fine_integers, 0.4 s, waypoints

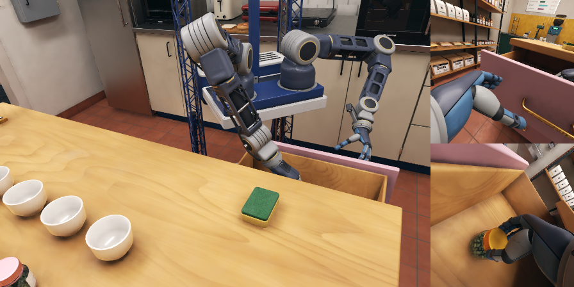R 605 -111 766, -1 -1 -100, 65 76 -1, 46, tips 12 10 104, 18 68 105, 4 69 106, -11 62 102. L 568 136 810, 12 -86 -50, -99 -14 -1, 81, tips 13 10 103, 18 -89 104, 4 -90 105, -10 -90 102. Camera 1257 -499 1456, -81 20 -56, 29 96 -7
60469,-11080,76607,-10930,-29419,177,4576,1221,994,10435,1844,6776,10535,395,6883,10564,-1094,6182,10151,56816,13564,81039,17102,-14926,9937,8060,1301,1026,10283,1759,-8881,10385,362,-8983,10490,-1039,-9019,10248

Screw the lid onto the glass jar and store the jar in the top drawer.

60439,-11073,76228,-10929,-29415,187,4614,1216,777,10443,1855,6948,10547,383,7057,10551,-1093,6362,10143,56785,13575,81054,17045,-14925,9797,8060,1243,1078,10279,1763,-8932,10383,362,-9010,10495,-1031,-8988,10256
